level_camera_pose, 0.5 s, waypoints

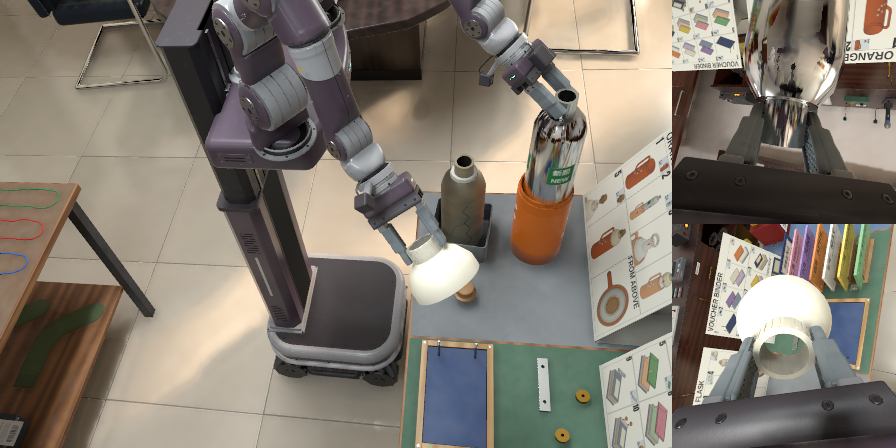R 29 885 616, 49 68 -55, -87 46 -20, 55. L 321 868 913, 64 59 -49, 60 1 80, 42. Base. Camera 1344, -11 79 61, 99 13 0
R507721404549568445413546480055 L580717478564559451560501580042 B500500500

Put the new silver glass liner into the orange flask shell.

R507721404549568445413546480040 L580749478564559451560500580036
